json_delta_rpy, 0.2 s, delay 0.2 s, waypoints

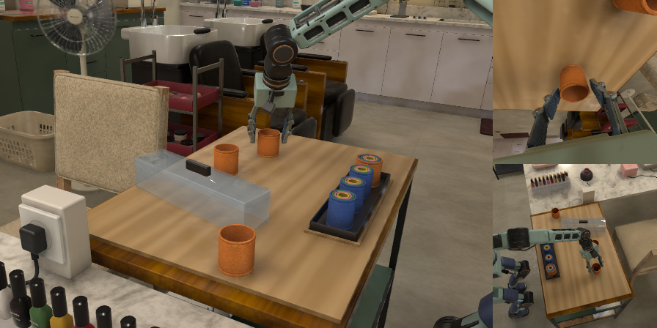R 677 -186 61, 22 -40 -89, 87 49 -1, 71. Base. Camera 231 885 443, 40 -84 -37, -90 -44 4

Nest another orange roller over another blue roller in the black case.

{"arm": {"position": {"x": 0.2, "y": 0.1, "z": -2.9}, "rotation": {"roll": 0.0, "pitch": -0.1, "yaw": 0.1}, "grip": 0.34}, "base": {"forward": -0.3, "left": -0.1, "turn_left": 0.0}}
